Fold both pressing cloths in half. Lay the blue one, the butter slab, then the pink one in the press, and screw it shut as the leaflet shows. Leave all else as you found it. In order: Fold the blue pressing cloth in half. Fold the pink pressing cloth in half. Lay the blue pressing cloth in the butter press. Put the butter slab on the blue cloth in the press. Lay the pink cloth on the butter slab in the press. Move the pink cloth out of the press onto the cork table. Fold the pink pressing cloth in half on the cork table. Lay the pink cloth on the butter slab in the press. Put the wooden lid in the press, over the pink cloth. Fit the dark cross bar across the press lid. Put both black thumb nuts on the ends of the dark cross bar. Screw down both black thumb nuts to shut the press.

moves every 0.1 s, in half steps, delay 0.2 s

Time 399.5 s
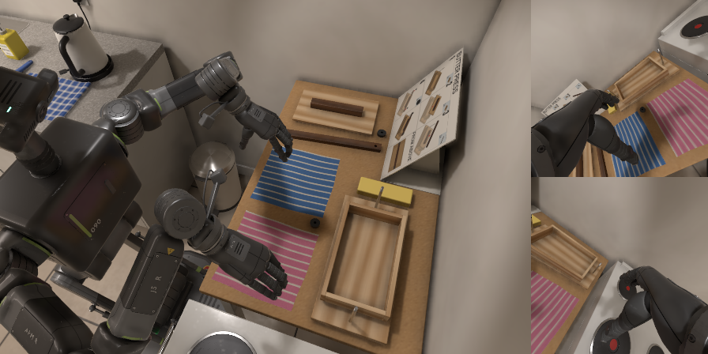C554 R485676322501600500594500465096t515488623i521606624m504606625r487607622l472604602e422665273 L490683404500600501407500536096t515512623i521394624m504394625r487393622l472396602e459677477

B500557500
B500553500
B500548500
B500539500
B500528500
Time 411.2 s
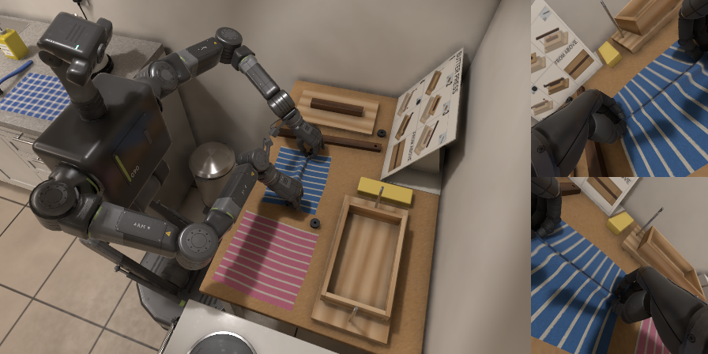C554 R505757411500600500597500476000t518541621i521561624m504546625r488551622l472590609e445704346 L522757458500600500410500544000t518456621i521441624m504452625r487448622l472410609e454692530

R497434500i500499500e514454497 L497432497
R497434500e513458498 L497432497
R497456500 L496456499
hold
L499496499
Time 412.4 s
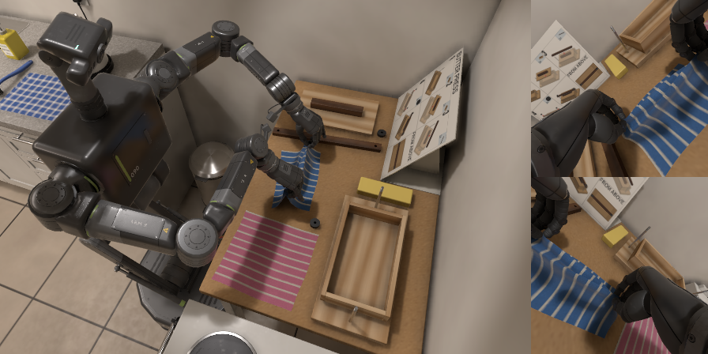C554 R505742412500600500598500479000t518543621i521558624m504546625r487550622l472590609e448694343 L522742457500600500412500547000t518455621i521441624m504452625r487449622l472410609e454687532

Ri500498500
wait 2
Rr500499500
Rt498504499
Le496516499
Le493528499
Le491534497
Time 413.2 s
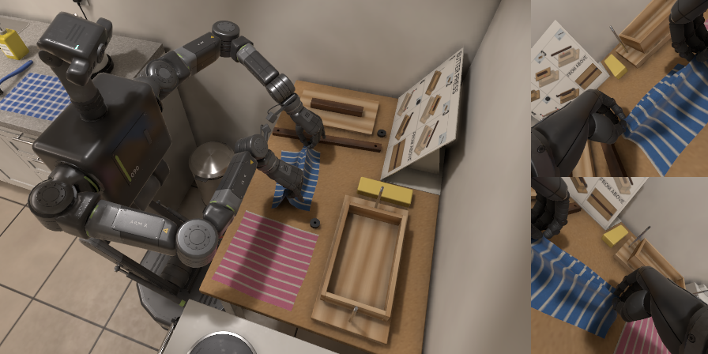C554 R505742411500600500598500479000t518543621i521558624m504546625r487548622l472590609e448694343 L522742457500600500412500547000t518455621i521441624m504452625r487449622l472410609e454687532

Rt499504498 Le493532496
Ri500497499 Le491536494
L499498499e490546490
Le490550487
Le488554483
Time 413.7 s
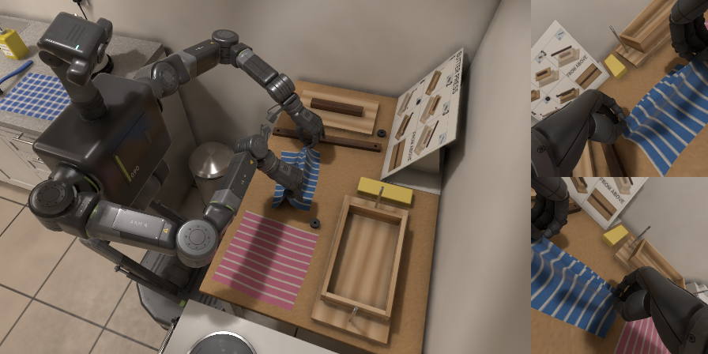C554 R505742411500600500598500479000t518544621i521558624m504546625r487548622l472590609e448695343 L522742457499600500412500547000t518455621i521441624m504452625r487449622l472410609e452695531

Le487560479
Le488550480
hold
hold
hold
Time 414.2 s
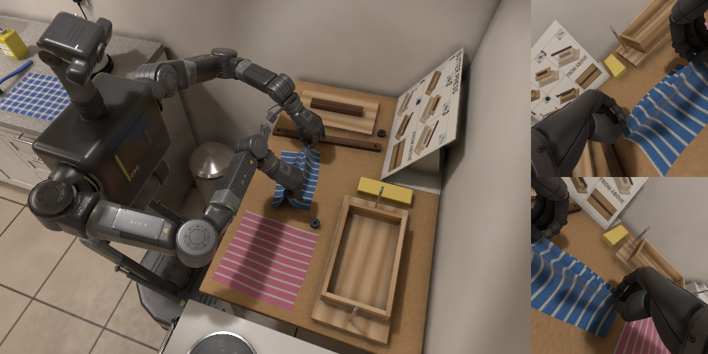C554 R505742411500600500598500479000t518544621i521558624m504546625r487548622l472590609e448694343 L522742457499600500412500547000t518455621i521441624m504452625r487449622l472410609e450709526

hold
R486468503 L486468503
R475440509 L476440507
R469424512e513444501 L472424509
R473434510e513438501 L473434507
R497472500 L497472500
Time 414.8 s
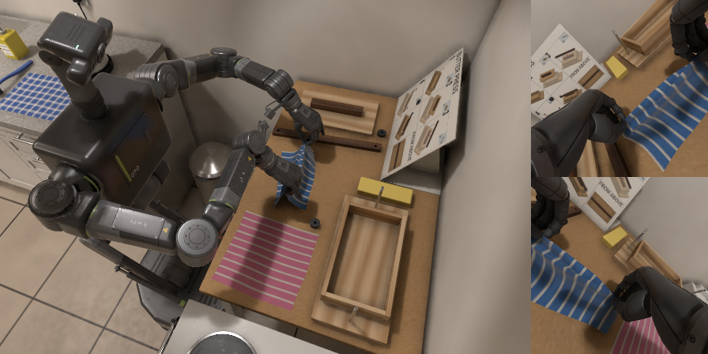C554 R503737412500600500598500479000t518544621i521558624m504546625r487548622l472590609e448692343 L520737458500600500412500547000t518455621i521441624m504452625r487449622l472410609e449706528

R520520491 L521518490
R538550484 L538550484
R544558481 L544558481
R545556482 L545556482
R545556482 L546556481
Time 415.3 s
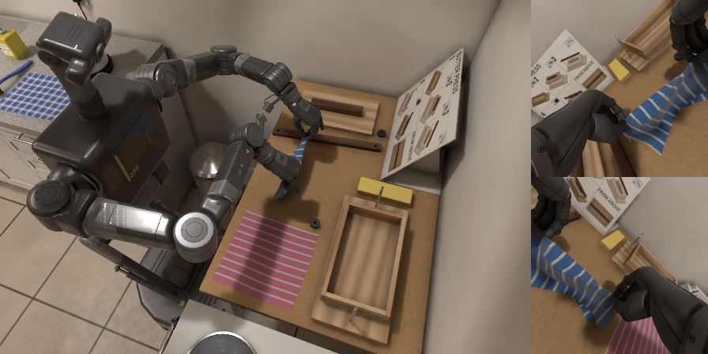C554 R504734412500600500598500479000t518544621i521558624m504546625r487548622l472590609e450687343 L521734457499600500412499547000t518455621i521441624m504452625r487449622l472410609e451706527

R545554482 L545554482
R544554481 L544552481
R539546482 L539546482
R535538484 L535540484
R531532485 L532530487
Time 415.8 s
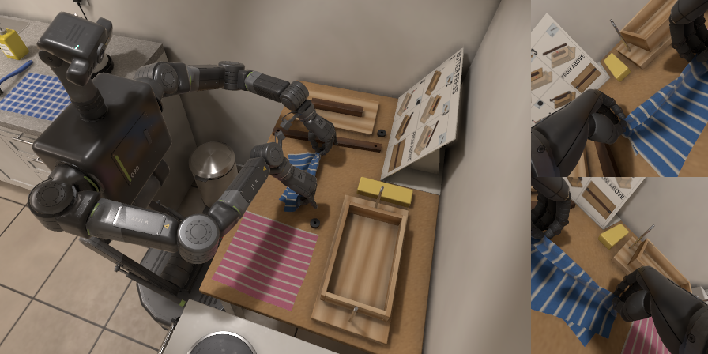C554 R516749408499600500598501479000t518544621i521558624m504546625r487548622l472590609e449694346 L533749453499600500412499547000t518455621i521441624m504452625r487449622l472410609e456716517

R527526487i499498499l501499500 L525524488l501501500
R515514493t498501500i499499500m500501499r500503500l500493502 L515514493t498499500i500501500m500500499r500497500l500507502
R504504499t497494502i500502501m500509500r500507500l500486502 Lt498506502i500499501m500493501r499492501l500514502
Rt497489503i500503501m500514500r499514501l500479500 Lt497512503i500498502m500487501r500493500l501522500
R496498499t497488504m500515501r500510500l502482499 L496498499t497513503m500487501r500495500
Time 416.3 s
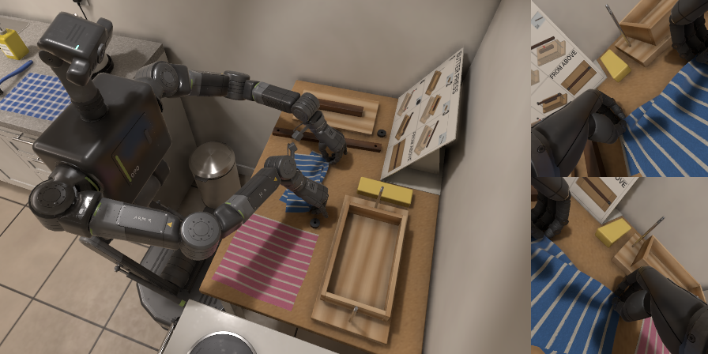C554 R524757405499600500598501479000t518544621i521558624m504546625r487548622l472588609e448698350 L541757450499600500412499547000t518455621i521441624m504452624r487448622l472412609e459720510

Rt499492502r500507500l501489498 Lm500492500r501495499l501511498
Rt500497501m500503501l500495499 Ll500505499
Lt500501500m499500500
Rt500495500i500505501m500504500r500506500l500504500 Lt500505500i500495500m500495500r500494500l500496500
Rl500505500 Ll500495500
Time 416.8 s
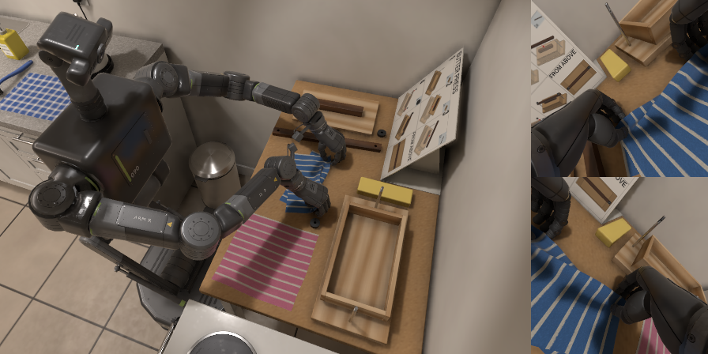C554 R524757405500600500598500479015t515532625i521561625m504562626r487561622l473565609e448698350 L541757450499600500412499547014t515468624i521439626m504438625r488439621l473435609e459720510

Ri500505500 L497496500i500495500
Rm500502500
hold
hold
R503496497 L504496496
